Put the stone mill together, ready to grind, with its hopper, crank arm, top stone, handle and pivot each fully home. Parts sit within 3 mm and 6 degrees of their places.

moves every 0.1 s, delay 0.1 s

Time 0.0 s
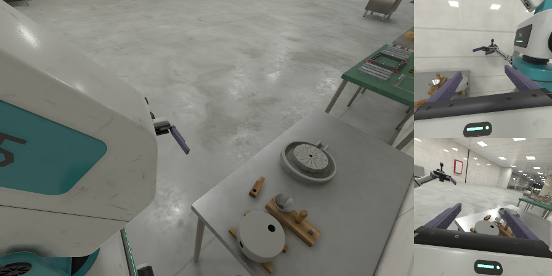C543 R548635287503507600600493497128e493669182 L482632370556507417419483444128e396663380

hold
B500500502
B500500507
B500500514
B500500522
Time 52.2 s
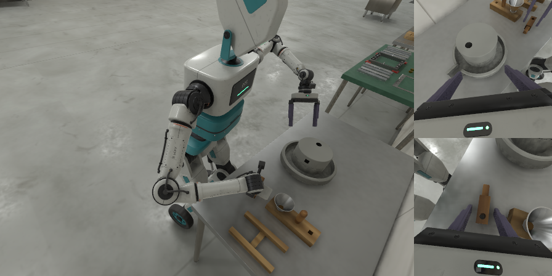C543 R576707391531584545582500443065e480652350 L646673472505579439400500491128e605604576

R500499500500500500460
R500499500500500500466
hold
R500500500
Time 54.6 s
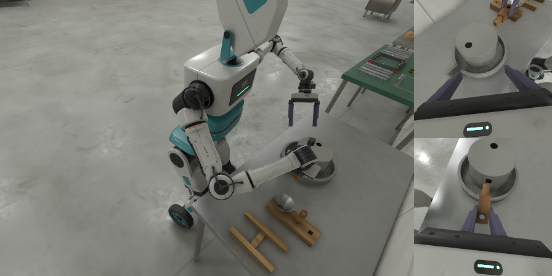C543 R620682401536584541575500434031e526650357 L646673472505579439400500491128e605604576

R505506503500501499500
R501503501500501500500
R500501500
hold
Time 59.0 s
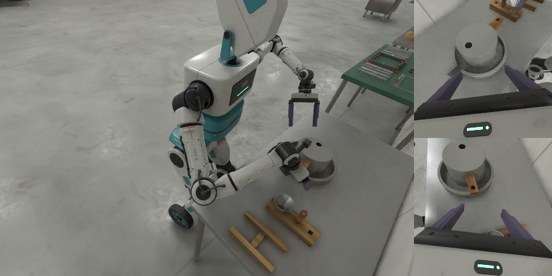C543 R610676385555580522537500407112e507653351 L646673472505579439400500491128e604604576

R473504463500516498500
R473507465500516499500
R476511469501515499500
R484512478500511499500
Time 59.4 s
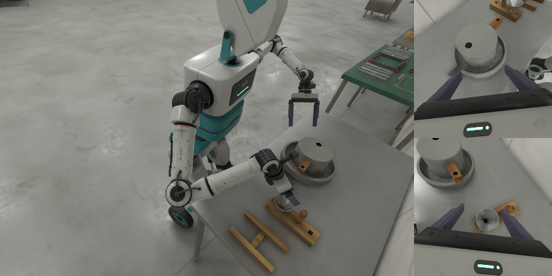C543 R598679370562578508513500401112e488652349 L646673472505579439400500491128e604604576

R492510487500507499500e484503504
R497506494
R498503498500501500500
hold
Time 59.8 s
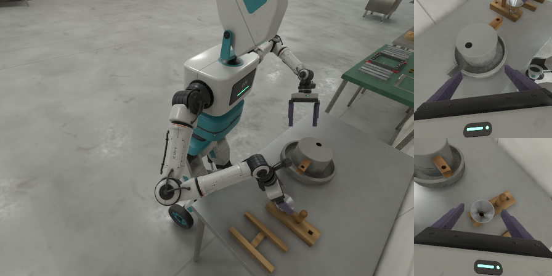C543 R596682366563578504506500400112e483652350 L646673472505579439400500491128e604604576

R500501500
hold
hold
R500500500
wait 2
R503507500
R506514501500501500500
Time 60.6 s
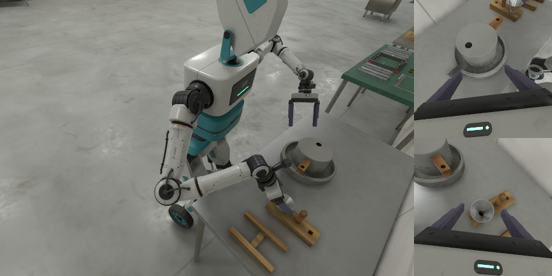C543 R596682366563578504506500400112e483653351 L646673472505579439400500491128e605604576

R508518501
R508518501
R507517501499500500500
R506514501
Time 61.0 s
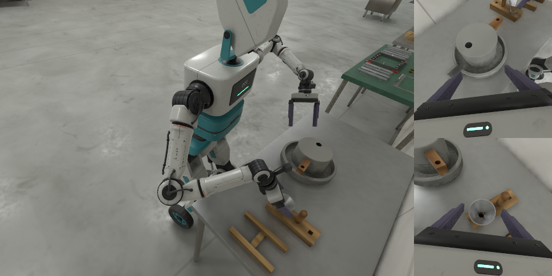C543 R599690367563578504506500400112e485656353 L646673472505579439400500491128e605604576

R503508500
hold
hold
R500499500500500500460
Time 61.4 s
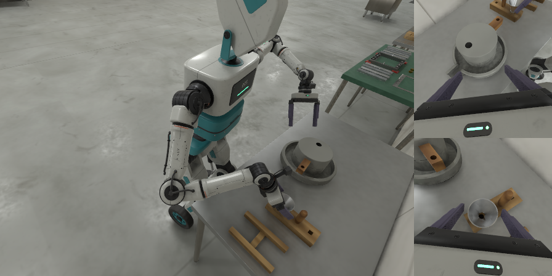C543 R600693367563578503506500400112e486657354 L646673472505579439400500491128e605604576

R500500500500500500460
R500500500500500500460
R500500500500500500460
R500500500500500500460
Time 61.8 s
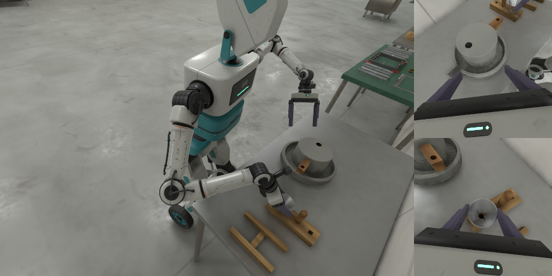C543 R600693367563578503506500400082e486657354 L646673472505579439400500491128e604604576

R500500500500500500490
R500500500500500500490
R500500500500500500490
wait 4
R500490500
R501480501
R504476505500498500500
R509476511500496500500
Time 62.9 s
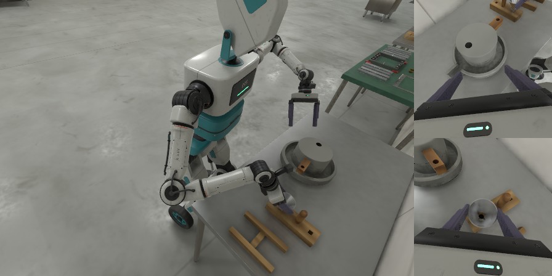C543 R601689367563578503505500400082e487656353 L646673472505579439400500491128e604604576

R516474520500494500500
R522472529500492500500
R526471534500490500500
R527471536500489500500
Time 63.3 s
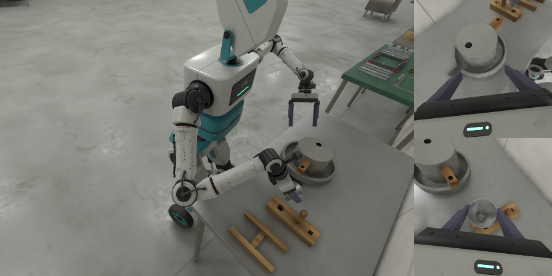C543 R609676377562578510516499401082e504654352 L646673472505579439400500491128e605604576

R528473536501490499500
R529474537501490499500
R529476538500490500500
R529477538500490500500
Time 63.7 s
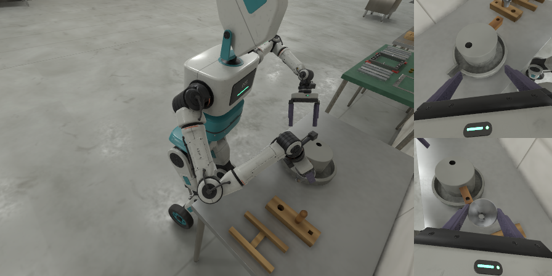C543 R622664393559578520532500405082e525649356 L646673472505579439400500491128e605604576

R530480539500490499500
R530483540500490499500e539487523
R530488539500491499500
R528493537500491499500
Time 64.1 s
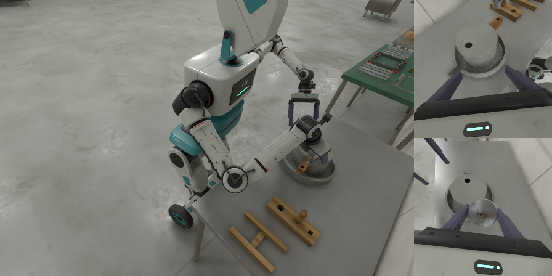C543 R636656411555578529547500412082e543643365 L646673472505579439400500491128e605604576

R521499527501493499500
R513503516501496499500
R506504507
R502502503
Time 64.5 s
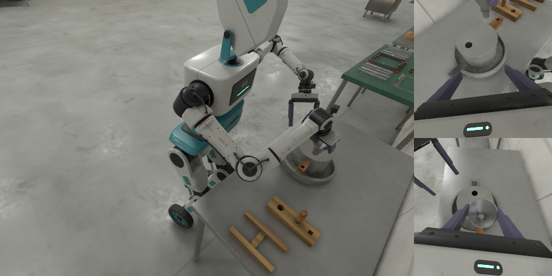C543 R644656421553578534555500416082e549640370 L646673472505579439400500491128e605604576

R500501501500500500500
R500500500
hold
hold
hold
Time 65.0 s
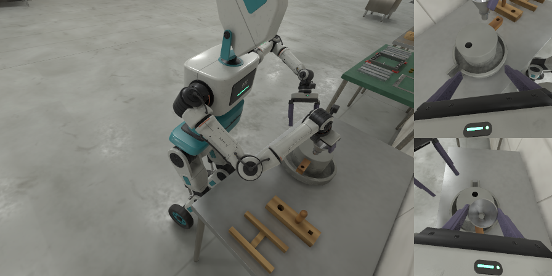C543 R644656422553578534555500416082e549640370 L646673472505579439400500491128e605604576

R506501508
R512503516
R516504523
R518504526
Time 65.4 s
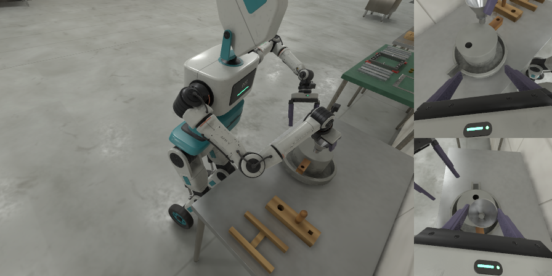C543 R649657428553578534555500416082e553639375 L646673472505579439400500491128e604604576

R519504527
R520504527
R519504526e514494526
R516505524e512496525
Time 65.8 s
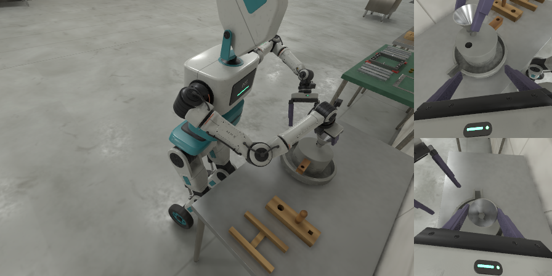C543 R658659440552578534555500416082e560636386 L646673472505579439400500491128e605604576

R511507517
R506509509
R503510503500499500500
R501511501
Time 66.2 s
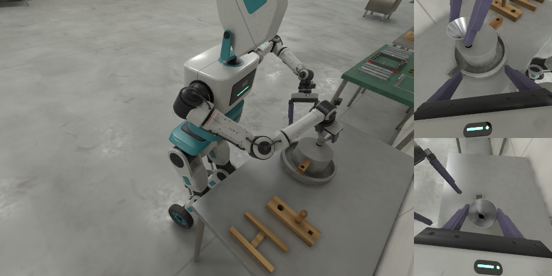C543 R661663445553578534555500416082e562635391 L646673472505579439400500491128e604604576

R500512500500500500500
R499512499
R499511499
R500510500
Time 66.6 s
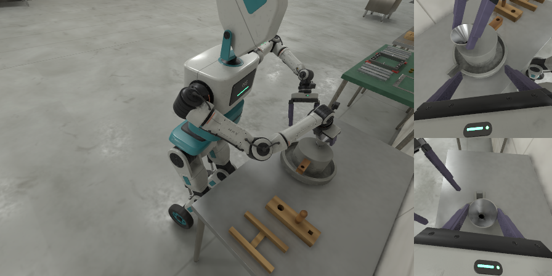C543 R661668444553578534555500417082e561638391 L646673472505579439400500491128e604604576

R500506500
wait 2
R500503500500500501530
R500502500
hold
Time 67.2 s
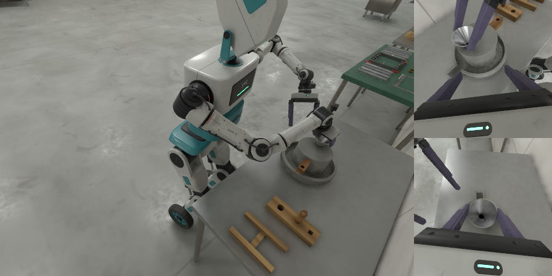C543 R662669444553578535555500417090e561639391 L646673472505579439400500491128e604604576

hold
hold
hold
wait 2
R497491498
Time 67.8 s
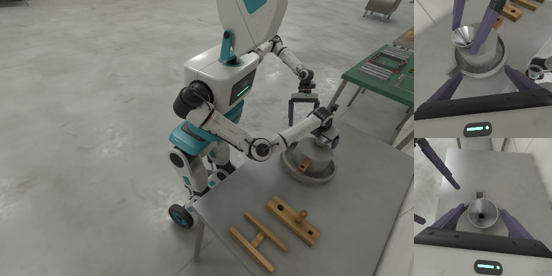C543 R662670445552578535555500417112e561639391 L646673472505579439400500491128e604604576

R493482495
R490481492500501500500
R488485489500503500500
R482493483500505500500
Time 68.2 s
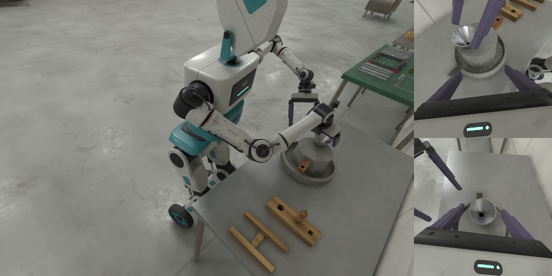C543 R658663442553578534554500416112e560638386 L646673472505579439400500491128e604604576

R476501476499508501500
R470505469499510501500e479519477
R467506464500511501485
R467507461500512501500
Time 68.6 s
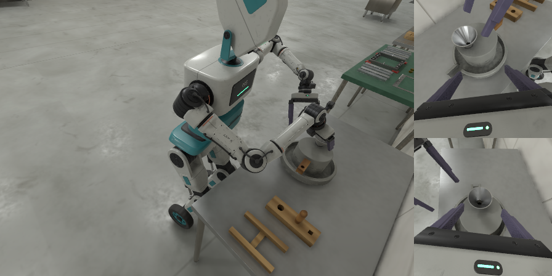C543 R646663431557578526542499409112e550645375 L646673472505579439400500491128e604604576

R468507459500512502471
R468508458500512502500
R469508457500512501464
R471507456500512501500
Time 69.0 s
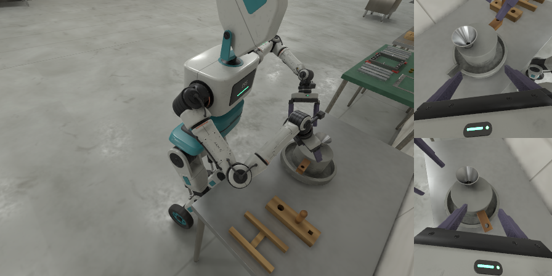C543 R631666413560579515525500403073e536651364 L646673472505579439400500491128e604604576

R473507455500512502492e469508483
R475508454499513502500
R476508453499513502500
R478508452500512501500
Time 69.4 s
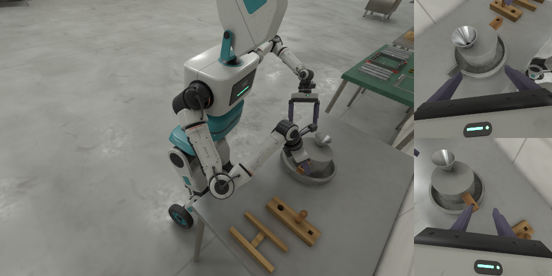C543 R619669393561579503506500400060e521653357 L646673472505579439400500491128e604604576

R480508452500512501500
R482509451500512501500
R485510451500512501500
R489514452500512501500
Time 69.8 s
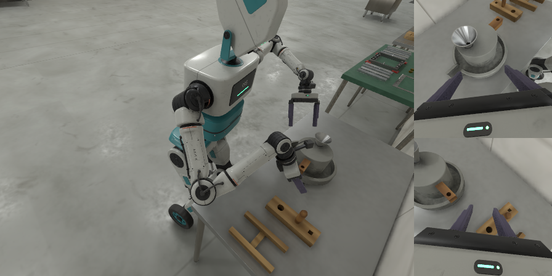C543 R610673371559580493487500401060e507653351 L646673472505579439400500491128e604604576

R493515457499511501500
R496513468499508501500
R498510481500505501500
R499506490500503500500
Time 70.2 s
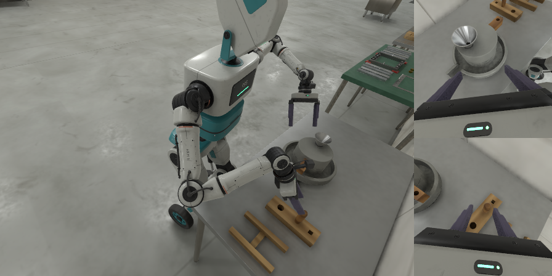C543 R607678355556581484473500404060e501652350 L646673472505579439400500491128e604604576

R500502496
hold
hold
R500500500
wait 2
R504507499
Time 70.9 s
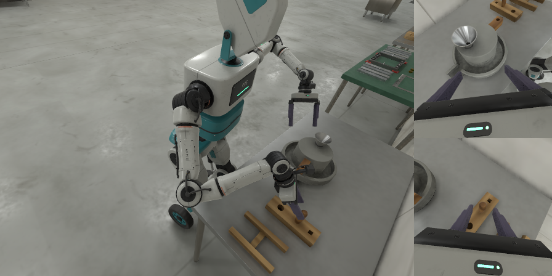C543 R607679353556581483472500404060e500653350 L646673472505579439400500491128e604604576

R508514498
R509518498
R509519498
R510519498
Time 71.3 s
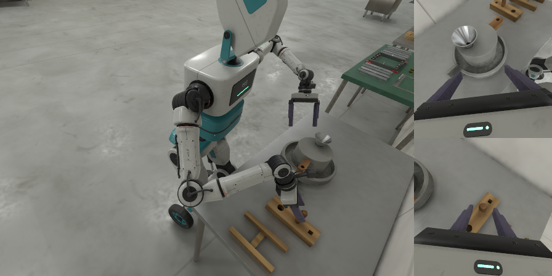C543 R610685352556581483472500404060e502654351 L646673472505579439400500491128e604604576

R511519498
R509517497
R507513498
R504507499
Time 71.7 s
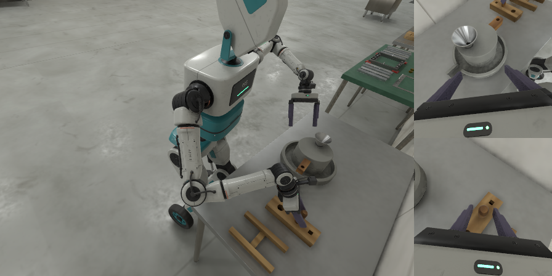C543 R614694351556581483472500404060e504657354 L646673472505579439400500491128e604604576

hold
R500500500
R500500500500501500460
R500500500500501500460
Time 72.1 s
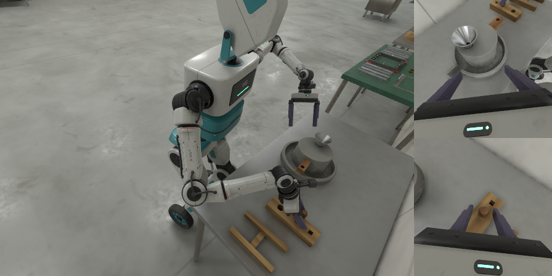C543 R615695351556581483471500404060e504657354 L646673472505579439400500491128e604604576

R500500500500500500460
R500500500500500500460
R500500500500500500472
hold
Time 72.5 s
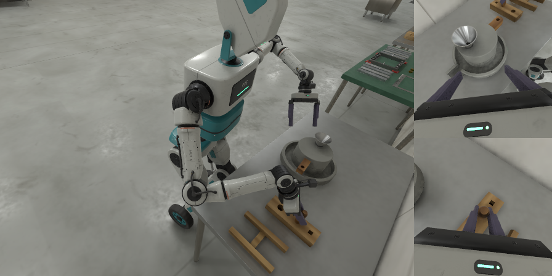C543 R615695351556581483471500404026e504657354 L646673472505579439400500491128e604604576

hold
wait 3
R500491500
R500481500
R500477502500499500500
